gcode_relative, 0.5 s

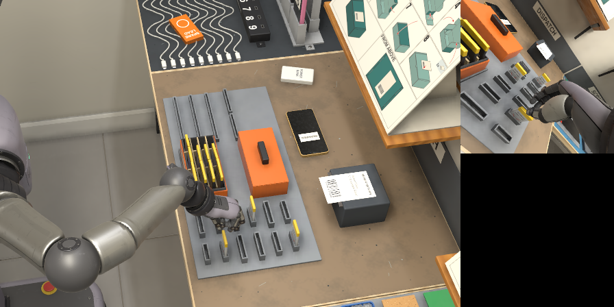R 518 -176 101, 0 0 -100, 100 0 0, 7, tips 12 33 105, 18 52 105, 3 52 105, -9 32 49. Base. Camera 309 -1100 1433, 15 64 -76, 98 -20 3

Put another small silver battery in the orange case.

G91 G1 X1.2 Y-2.9 Z-4.6 A0.0 B0.0 C0.0 S9.8
M100 (thumb) 0.1 -6.5 0.2
M100 (index) 1.5 -0.9 0.0
M100 (middle) 2.0 -1.1 0.0
M100 (ring) 0.0 1.0 4.9
